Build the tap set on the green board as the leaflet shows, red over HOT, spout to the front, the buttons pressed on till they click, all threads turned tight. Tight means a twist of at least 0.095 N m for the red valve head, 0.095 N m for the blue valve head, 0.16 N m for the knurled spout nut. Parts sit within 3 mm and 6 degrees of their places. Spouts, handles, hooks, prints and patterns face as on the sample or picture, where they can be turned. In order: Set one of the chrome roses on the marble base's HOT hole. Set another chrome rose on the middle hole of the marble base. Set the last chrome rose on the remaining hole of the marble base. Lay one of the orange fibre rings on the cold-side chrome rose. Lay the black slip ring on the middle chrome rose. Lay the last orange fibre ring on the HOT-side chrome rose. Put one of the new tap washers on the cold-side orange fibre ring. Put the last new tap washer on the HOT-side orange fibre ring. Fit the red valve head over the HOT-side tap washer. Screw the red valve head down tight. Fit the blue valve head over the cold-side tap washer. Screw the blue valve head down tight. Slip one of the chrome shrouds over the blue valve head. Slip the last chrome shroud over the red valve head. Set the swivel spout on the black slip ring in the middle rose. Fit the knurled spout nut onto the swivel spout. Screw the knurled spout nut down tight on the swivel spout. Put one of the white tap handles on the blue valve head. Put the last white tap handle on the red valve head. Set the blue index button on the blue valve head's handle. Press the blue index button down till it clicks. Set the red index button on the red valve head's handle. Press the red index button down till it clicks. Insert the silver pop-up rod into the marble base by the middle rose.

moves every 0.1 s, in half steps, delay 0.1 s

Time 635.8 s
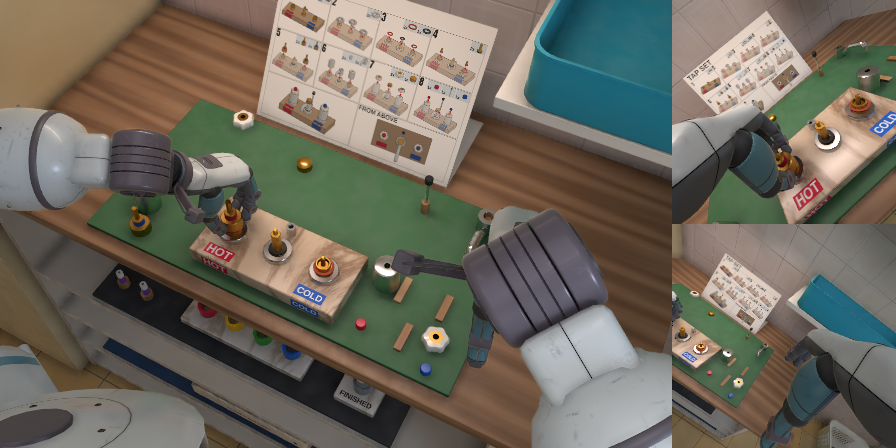C553 R543669351500600500540500591119t521486652i530630654m506630655e580659231 L455740433499600501424499435026t522466653i534419654m508420654e320687415

L501498502497578497500
L501498502499576498500
L501498502499574498500
L501498502499574498500
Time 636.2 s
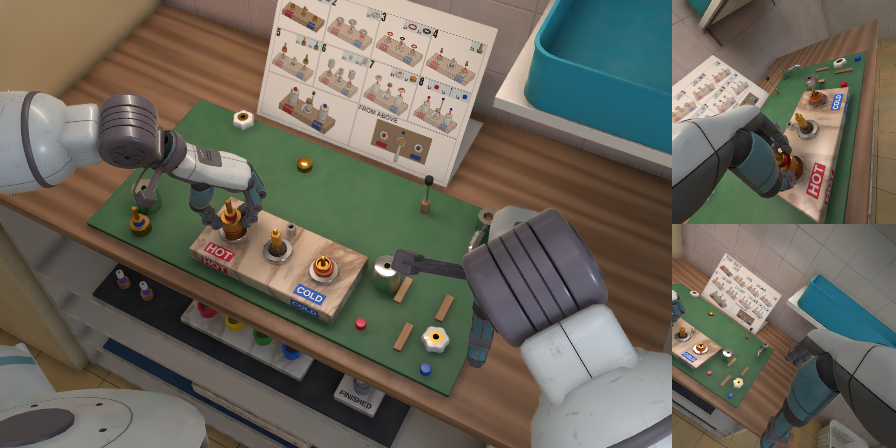C553 R543669351500600500540500591119t521486652i530630654m506630655e580660231 L455740433499600500401499484026t522466653i534419654m509420654e317687413

L500498500499576498500
L500498500499578498500
L502498499500586500500
L502498499500594500500
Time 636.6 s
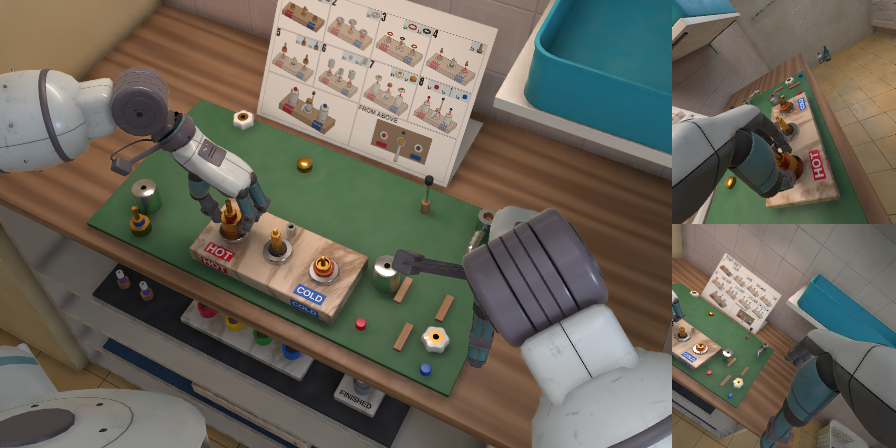C553 R543669351500600500540500591119t521486652i530630654m506630655e580659231 L455741434500600501409500541026t522466653i534418655m509420654e324689418

L502498499498602501500
L502498499500606503500e597518559
L502498499500610503500t500478494i498513497m500510496
L499498498500612503500e606514552
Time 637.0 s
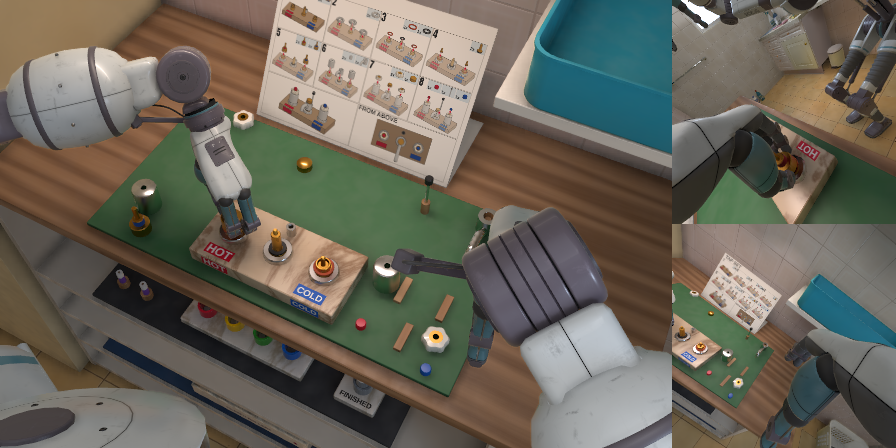C553 R543669351500600500540500591119t521486652i530630654m506630655e580659231 L455741434501600500462500592026t522466653i534418655m509419654e343693429

L499498498500600503500
L500498500503582503500
L500498500503554503500
hold
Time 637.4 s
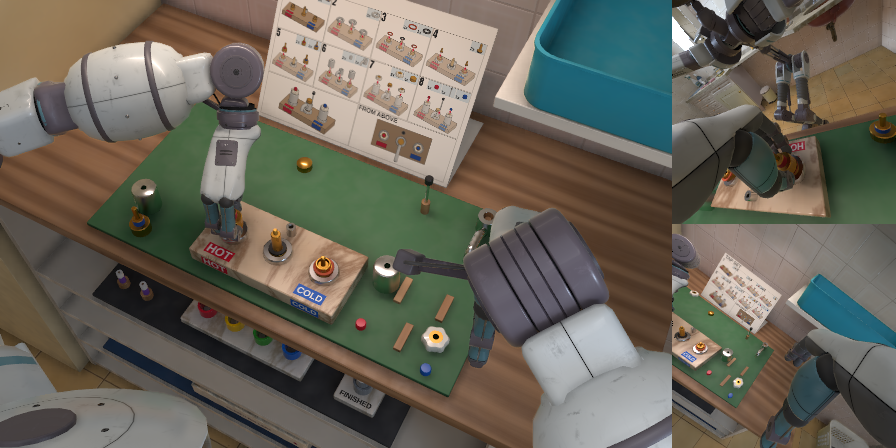C553 R543669351500600500540500591119t521486652i530630654m506630655e580659231 L456741433501600499521500598027t520466653i533419655m509419654e358695436

hold
L499498498501500502500t502480494i499510496m500509496
Lt501490498i499505499m500505499
Lt500499500i500499500m500500501
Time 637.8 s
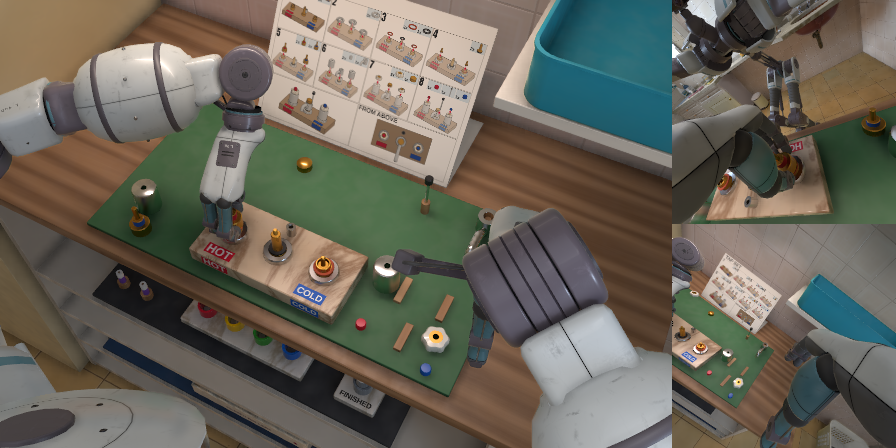C553 R543669351500600500540500591119t521486652i530630654m506630655e580660231 L456741433500600500523500597027t520467653i534419654m509420654e359695436

L498498501500498500500t500501500m500499500
L498498501500496500500i500499500e493492498
L500500500500488500500m500499499
L500500500500478500500t500501500i500499500m500499500
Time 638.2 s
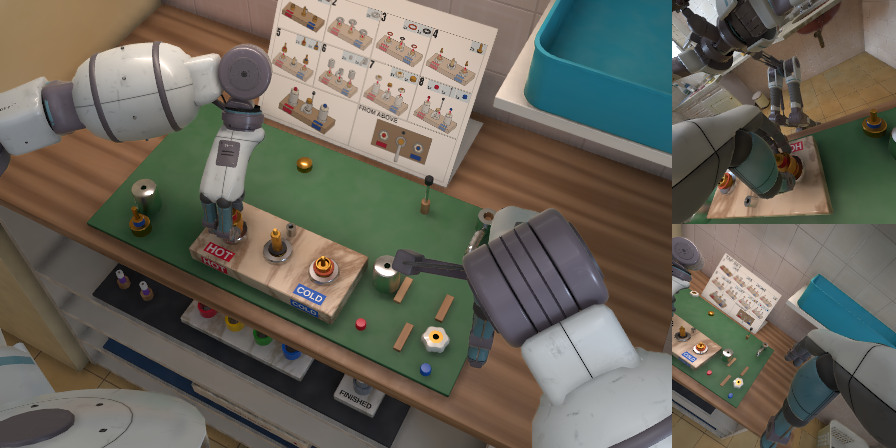C553 R543669351500600500540500591119t521486652i530630654m506630655e580659231 L455740433500600500519500598031t520469653i534417655m509417655e358694436

L500500500500460500500t500505500i500494500m500495500
L500500500500440500500t501507500i500491500m500492500
L497500500500416500500t501505500i500494500
L497498500499398498500t501501500i500498500m500497500
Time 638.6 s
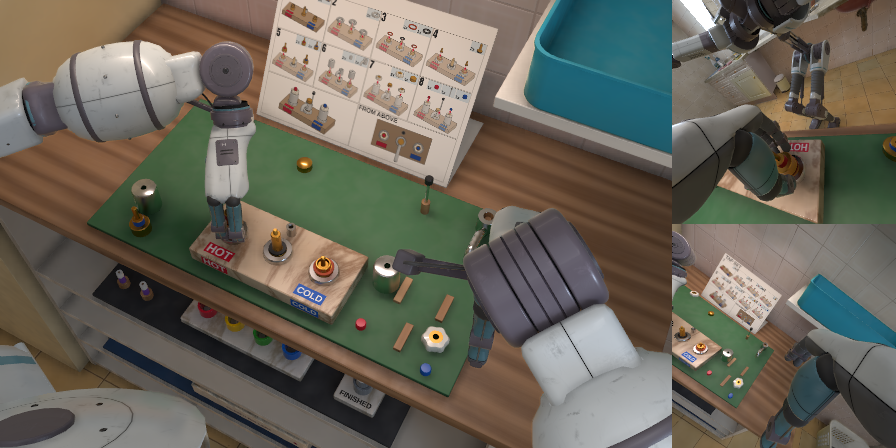C553 R543669351500600500540500591119t521486652i530630654m506630655e580659231 L456741433499600501477499597044t520475653i534409655m509410654e348694432

L498498501499390498500
L500498500500390497500m500501500
L499500498500398497500
L499500498499404496500
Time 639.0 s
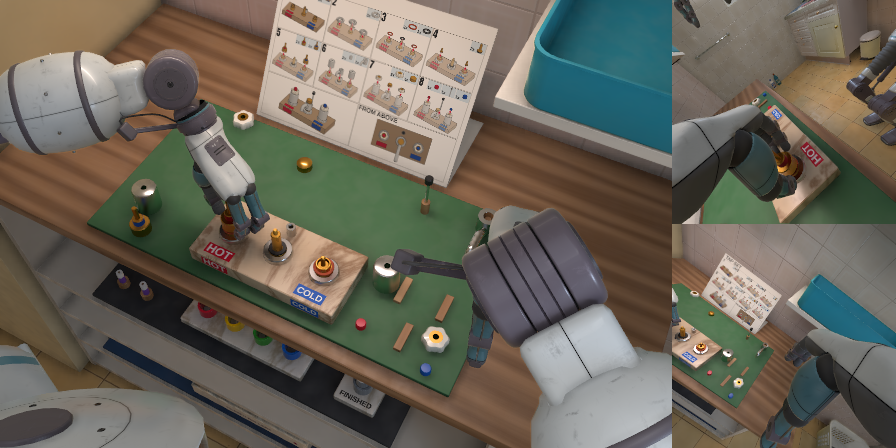C553 R543669351500600500540500591119t521486652i530630654m506630655e580659231 L455740434498600500415498553043t521474653i534410655m509410654e329690421

L500500500499412496500
Re500498500 L500500500502420496500e451492460
L500500500503424497500
L499498498500426497500
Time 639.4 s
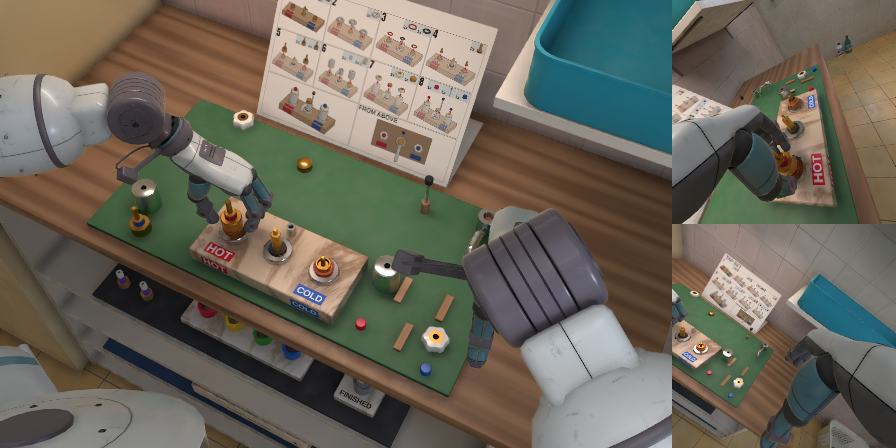C553 R543669351500600500540500591119t521486652i530630654m506630655e580659231 L455740434499600500400499496043t521474653i534410655m509410654e319688414

L499500498500426497500
L500500497502426499500
L502500499501424502500
L500500500501422502500
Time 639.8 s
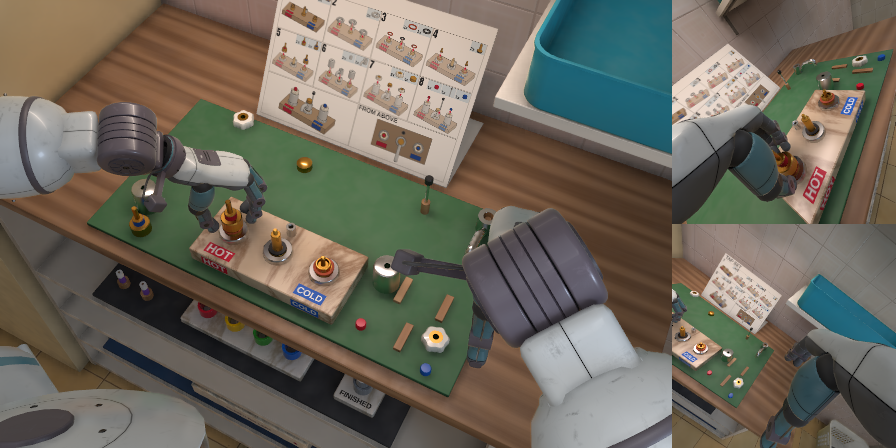C553 R543669350500600500540500591119t521486652i530630654m506630655e580659231 L455740433500600499417499445043t521474653i534410655m509410654e318687413

L500502500503418500500
L500502500503412500500
L502500499501406502500
L502500499501410502500e599520565
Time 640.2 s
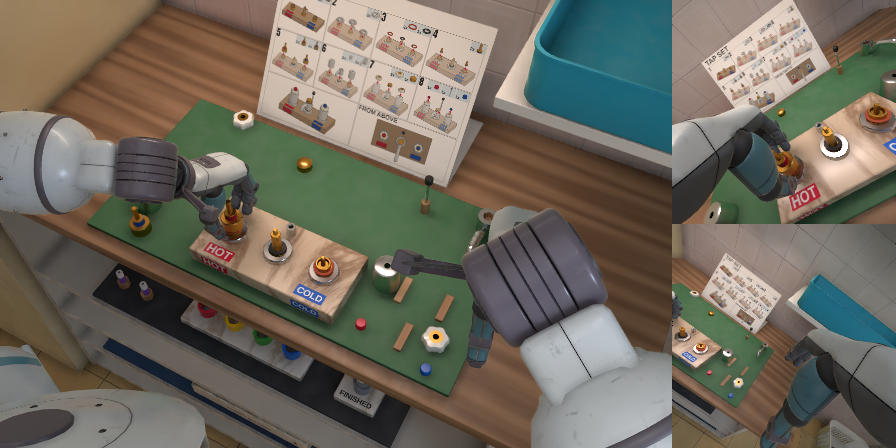C553 R543669350500600500540500591119t521486652i530630654m506630655e580659231 L455740434501600499466499406043t521474653i534410655m509410654e330690422

L503500500501422502500
L500498500501450504500
L499500498501478504500
hold
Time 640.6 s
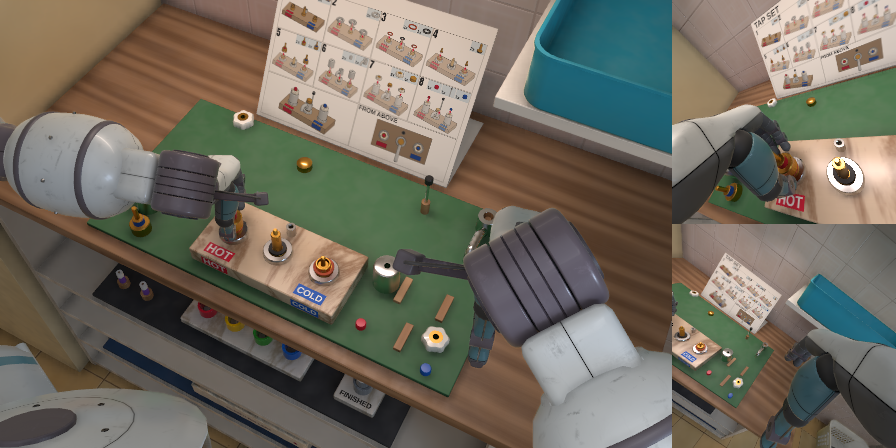C553 R543669351500600500540500591119t521486652i530630654m506630655e580659231 L455740434501600500504500400043t521474653i534410655m509410654e342692429

hold
Lt500499500i500502500
L502502499498502501500t500495500i500506500m500504500
L502500499500504500500t500492500i500507500m500508500
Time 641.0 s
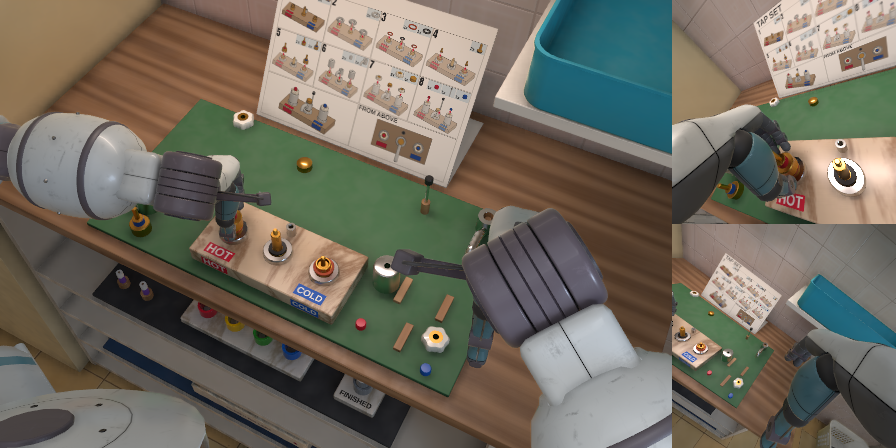C553 R543669351500600500540500591119t521486652i530630654m506630655e580659231 L455740433500600500503500400040t521472653i534412655m509411654e343693430

L500500500500504500500t500495500i500507500m500510500
L500500500500512500500t501500500i500507500m500505500
L500500500500522500500t500499500i500502500m500501500
L500500500500540500500t501489498i499504499m500502499
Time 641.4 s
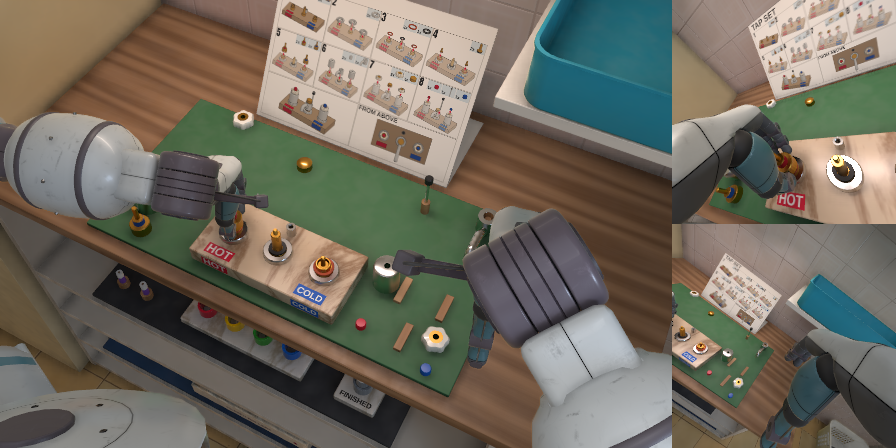C553 R543669351500600500540500591119t521486652i530630654m506630655e580659231 L455740433500600500494500400031t521470654i534419655m509419655e340692428

L500500500500558500500t501480495i499508497m500506497
L500500500500578500500t502474492i498511496m500510496
L498500501500590497500
L498498501499590496500t503476493i498512496m499511496
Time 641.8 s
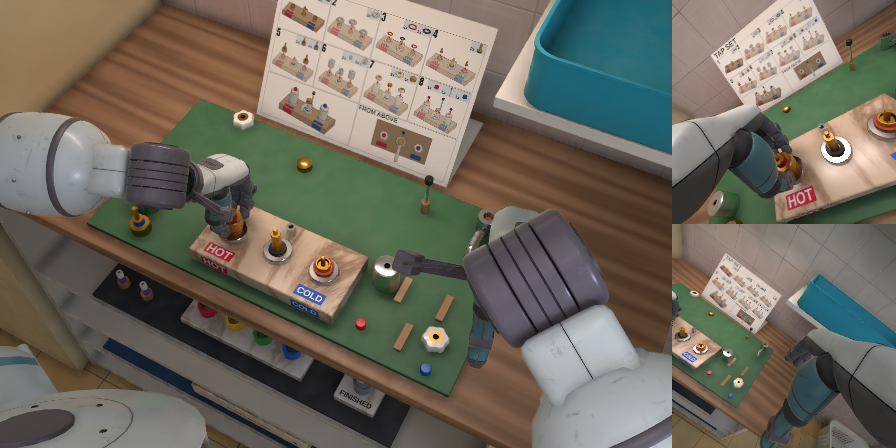C553 R543669351500600500540500591119t521486652i530630654m506630655e580659231 L455741433498600500445499417027t521467653i534419654m509419654e325689419

L498498501499584496500
L500496503500580497500
L500496503500578497500e477500482
L501496502499574498500
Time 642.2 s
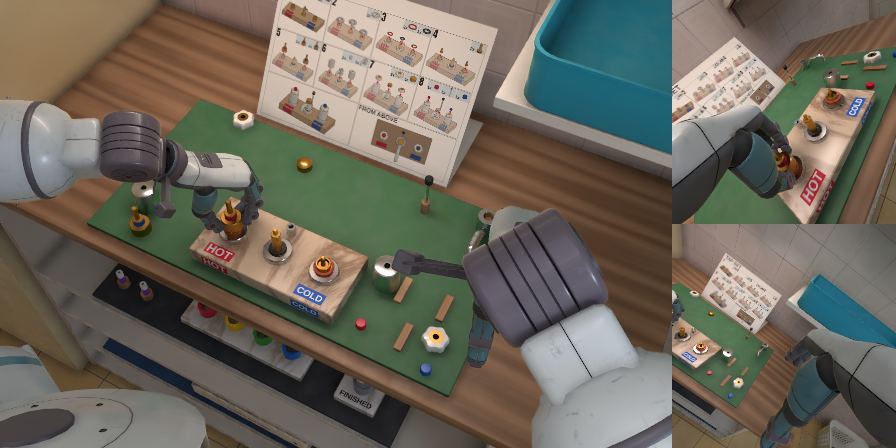C553 R543669351500600500540500591119t521486652i530630654m506630655e580659231 L455741433499600501408499462026t521466653i534419654m508420654e317687412

L501496502497574497500
L501496502499574498500
L501496502499576498500
L500496500499578498500
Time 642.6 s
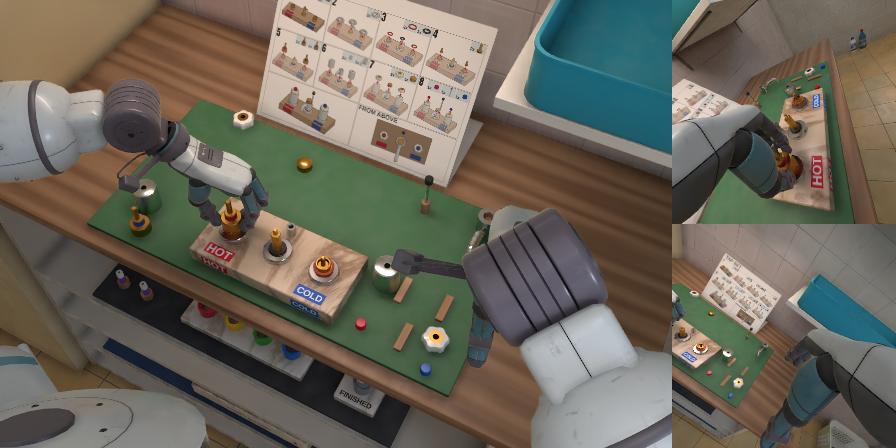C553 R543669351500600500540500591119t521486652i530630654m506630655e580659231 L455741433500600501401500515026t521466653i534419654m508420654e320688415

L500496500498586501500
L500496500498596501500
L502496499498604501500
L502496499500608500500e600512560
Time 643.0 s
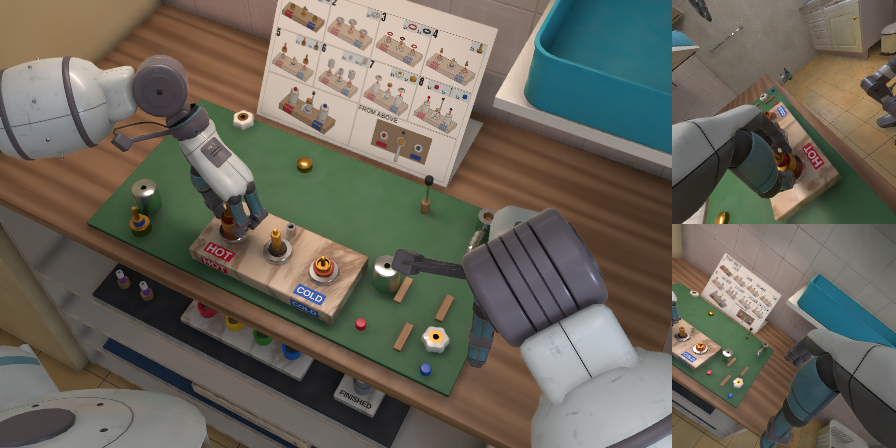C553 R543669351500600500540500591119t521486652i530630654m506630655e580659231 L455741433501600500432500573026t521466653i534419654m508420654e333692424

L502496499501610502500
L502496499501610504500
L500496497501598504500
L500496497500580503500
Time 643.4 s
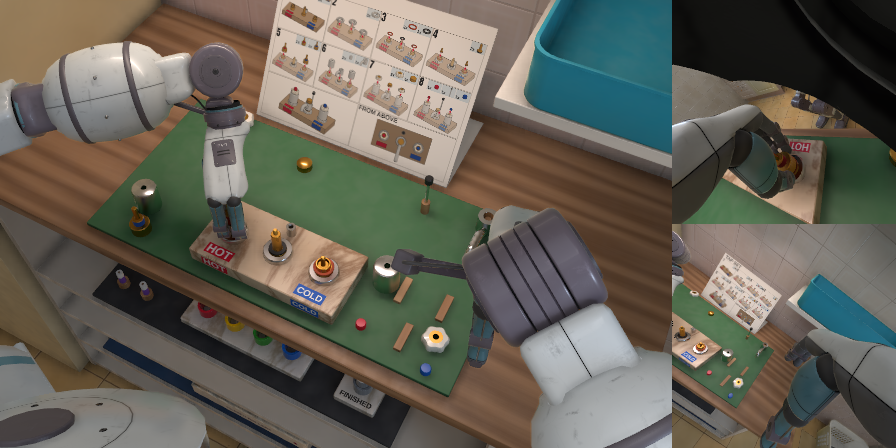C553 R543669351500600500540500591119t521486652i530630654m506630655e580659231 L455741434501600500501500600026t521466653i534419654m508420654e353694434

L499496498500548503500
L499496498501520504500
hold
hold
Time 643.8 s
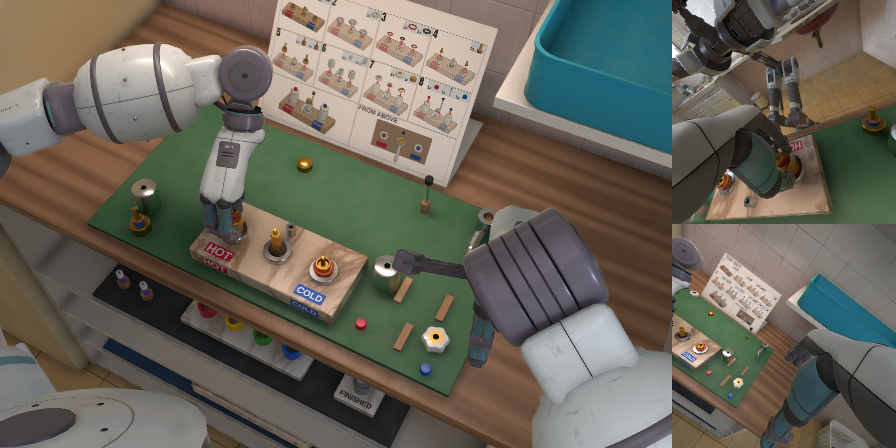C553 R543669351500600500540500591119t521486652i530630654m506630655e580659231 L456741433500600500523500597026t521466653i534419654m508420654e359695436

Lt502480495i499511498m500509497
L499496498500498500500t501492498i499504499m500504499
Lt500501500i500499500m500499500
L499496498500496500500
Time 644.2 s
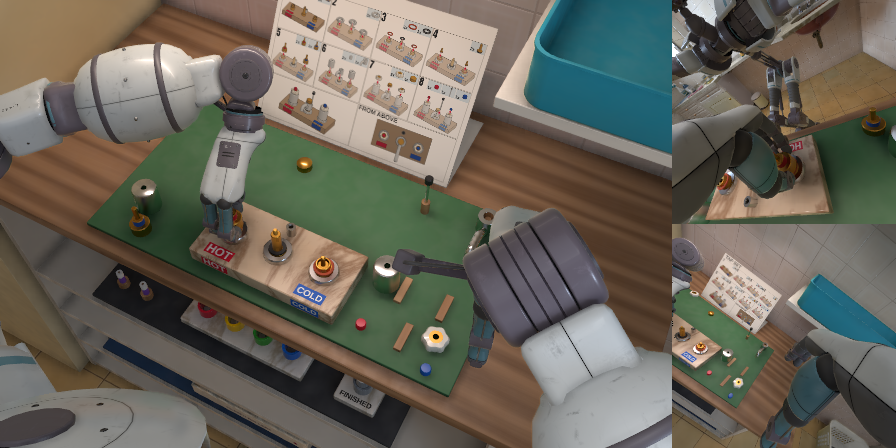C553 R543669351500600500540500591119t521486652i530630654m506630655e580659231 L455741433500600500522500598028t520468653i534419655m508419654e359695436

L500498500500488500500i500499500
L500498500500478500500t501500500i500499500m500499500
L500498500500460500500t501501500i500497500m500498500e467488489
L500500500500440500500t501505500i500493500m500493500
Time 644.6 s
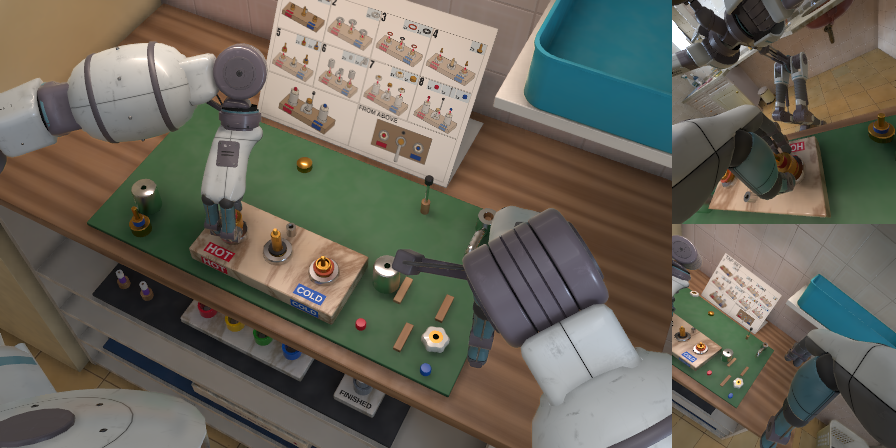C553 R543669351500600500540500591119t521486652i530630654m506630655e580659231 L456741433500600500506500600032t520469653i534417655m508417654e355694435

L497500500500416500500t501506500
L497500500499400498500t501504500i500496500m501495500
L498498501499392498500t500501500
L498498501500390497500
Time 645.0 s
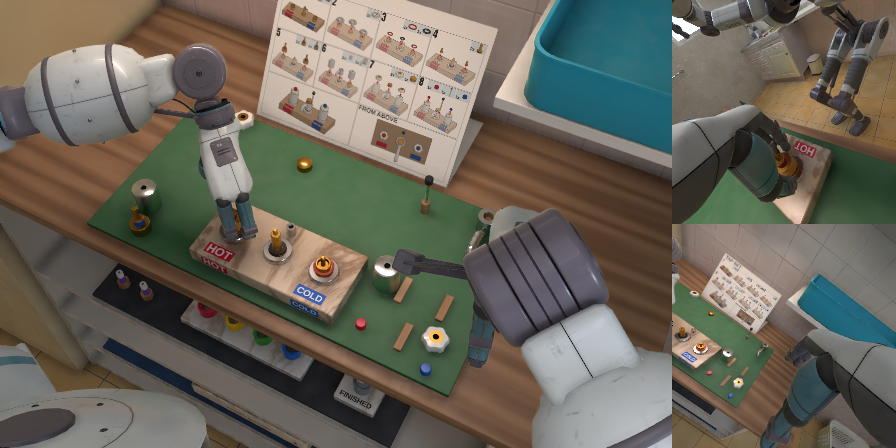C553 R543669351500600500540500591119t521486652i530630654m506630655e580659231 L455741434498600500442499581043t521474653i534411655m509411654e338692427

L499500498500396497500
L499500498499404496500
L499500498499412496500
L500500500500418497500
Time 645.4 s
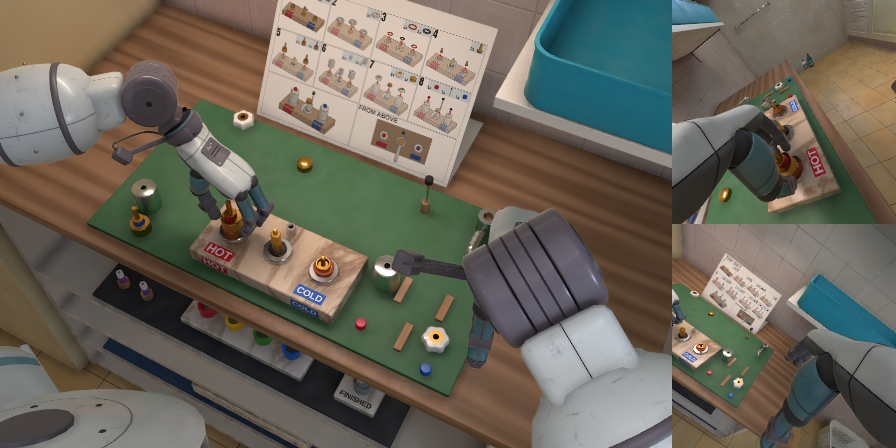C553 R543669351500600500540500591119t521486652i530630654m506630655e580659231 L455741433499600499403499523042t521474653i534411655m509411654e322688417

L500500500502424499500e463494471
L500502500502426499500
L500500500502426499500
L499500498502426499500
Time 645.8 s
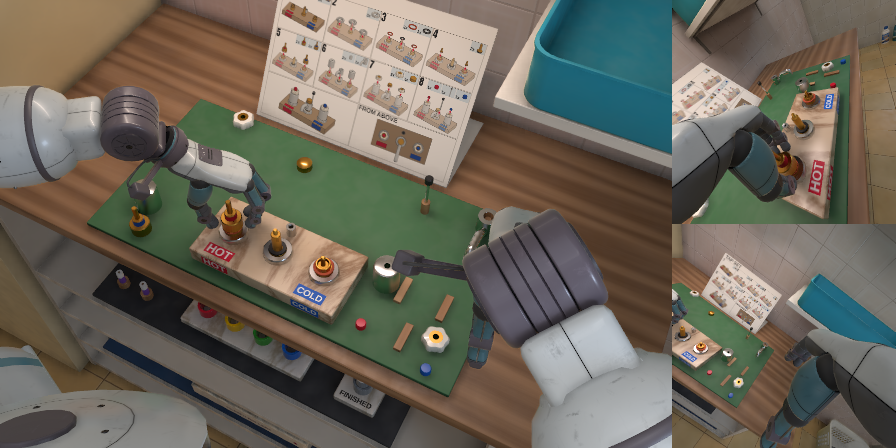C553 R543669351500600500540500591119t521486652i530630654m506630655e580660231 L455741434499600499405499469042t521474653i534411655m509411654e317687412

L499502498502424499500
L500502500502422499500
L502500499503418500500
L502502499501412502500
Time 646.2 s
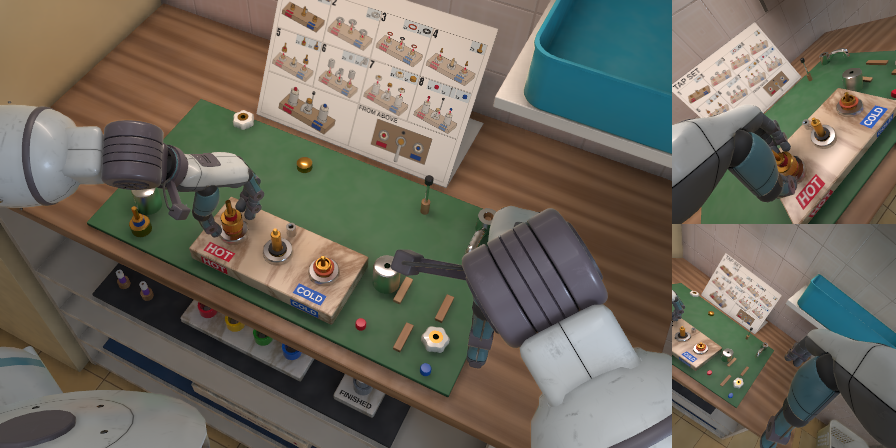C553 R543669351500600500540500591119t521486652i530630654m506630655e580660231 L455741433500600499436500423042t521474653i534411655m509411654e321688416

L502502499501404502500e591522567
L501500502501410502500
L501498502503424503500
L499502498501450504500
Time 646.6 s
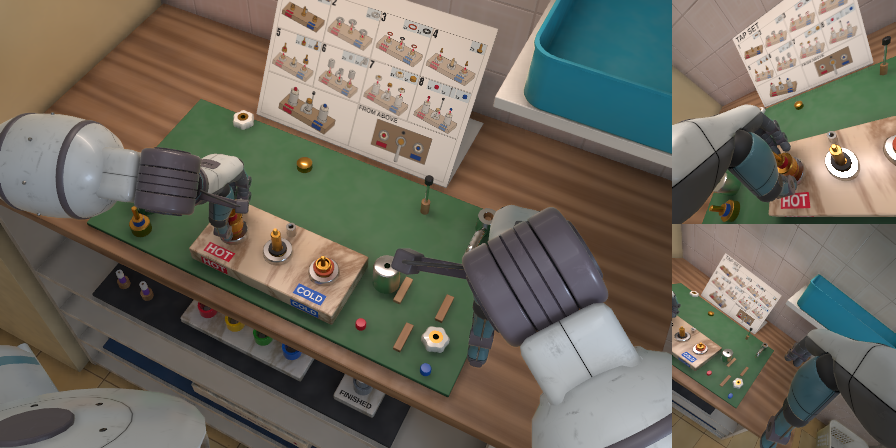C553 R543669351500600500540500591119t521486652i530630654m506630655e580659231 L455741434502600499494500400042t521474653i534411655m509411654e339692427

L500500500501478504500
hold
L499500498
hold
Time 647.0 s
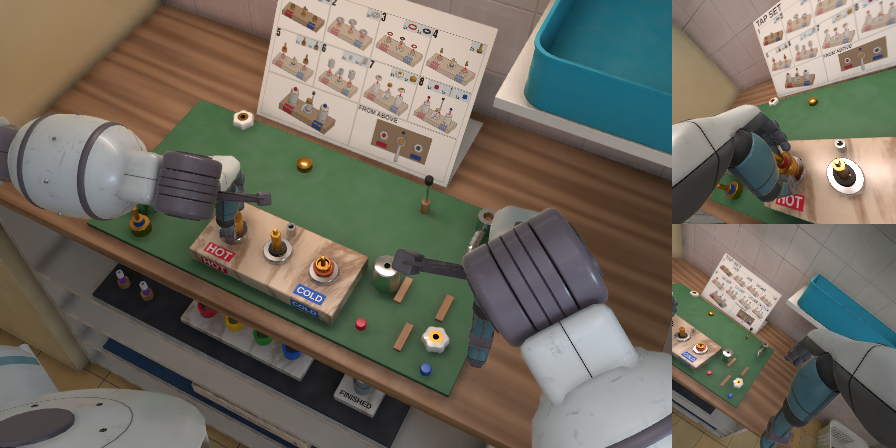C553 R543669351500600500540500591119t521486652i530630654m506630655e580659231 L455740433500600500504500400042t521474653i534411655m509411654e343693430

hold
L501500502t500497500i500502500m500502500
Lt500493500i500506500m500506500
L500500500500502500500t500490500i500509500m500509500
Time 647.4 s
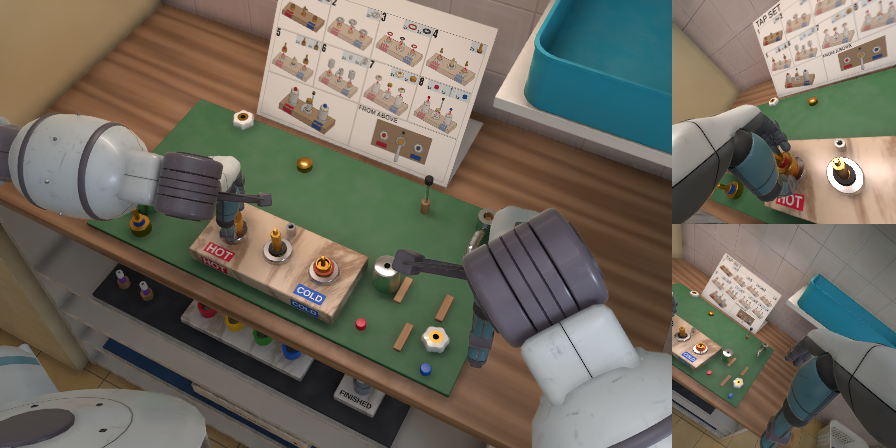C553 R543669351500600500540500591119t521486652i530630654m506630655e580659231 L455740434500600500503500400038t521471653i534413655m509413654e343694430

L500500500500504500500t500495500i500505500m500505500
L500500500500512500500t500501500i500505500m500505500
L500500503500522500500t500495498i500502499m500501499
L498500501500540500500t501485496i499506498m500505498
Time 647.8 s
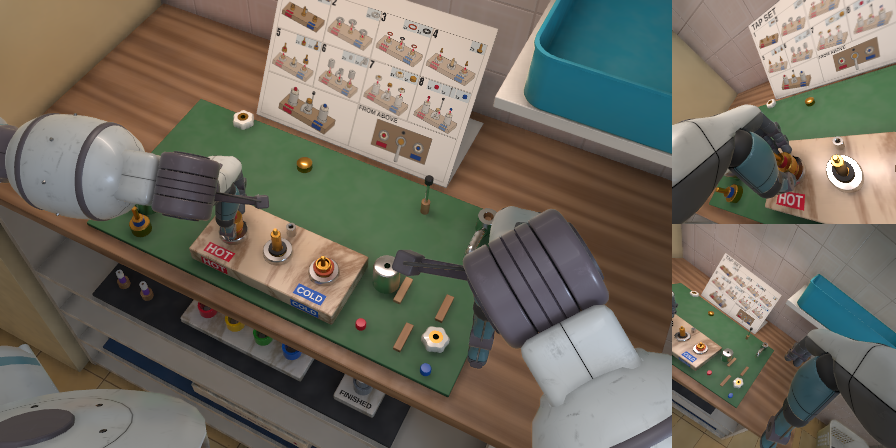C553 R543669351500600500540500591119t521486652i530630654m506630655e580659231 L455741434500600500495500400030t521470654i534419655m509419654e340693428

L500500500500558500500t502476493i498509497m499508496
L500498500500578497500t502475493i498509497m499508497
L498498501500590497500i499510497
L498496501500590497500
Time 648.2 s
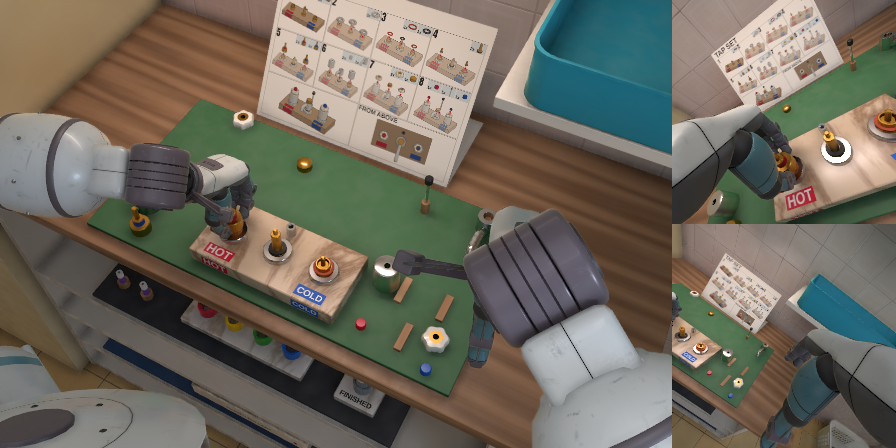C553 R543669351500600500540500591119t521486652i530630654m506630655e580659231 L455741433499600500445499416026t522466653i533419654m508420653e325689419

L500496503500584497500m500508497e444488455
L501498502497580497500t501478494
L501496502497578497500
L501496502497576497500
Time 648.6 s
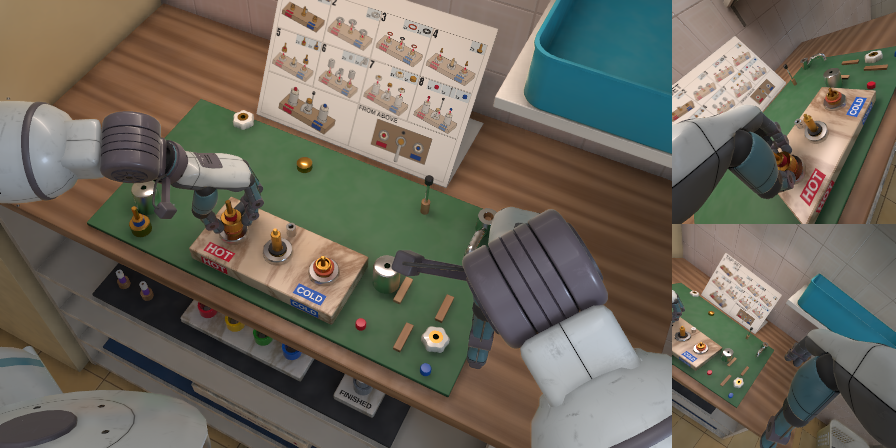C553 R543669351500600500540500591119t521486652i530630654m506630655e580660231 L455741433499600500408499461026t521466653i534419654m508420654e317687412

L501496502499574498500
L501496502499574498500
L503496500499576498500
L503496500500578500500
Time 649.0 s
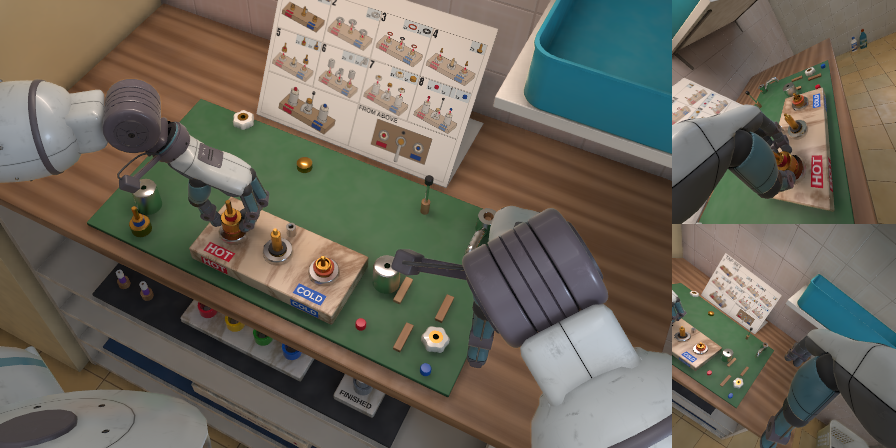C553 R543669351500600500540500591119t521486652i530630654m506630655e580660231 L455741433500600500401500514026t522466653i534419654m508420654e320688415

L503496500500586500500
L503496500498596501500e571516553
L503496500498604501500
L502496499500608503500e597514559
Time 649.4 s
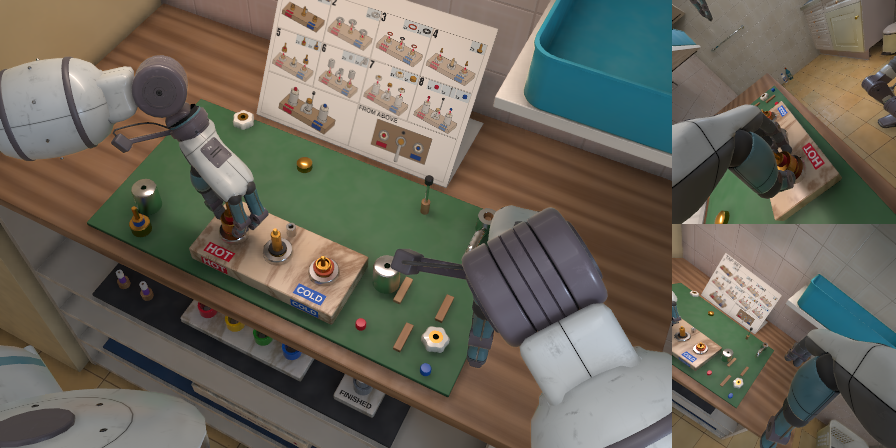C553 R543669351500600501540499591119t521486652i530630654m506630655e580659231 L455741434501600500431500573026t522466653i534419654m509419654e333691424

L502496499501610502500
L502496499501614502500
L502496499500600503500e601510543
L502496499501578504500
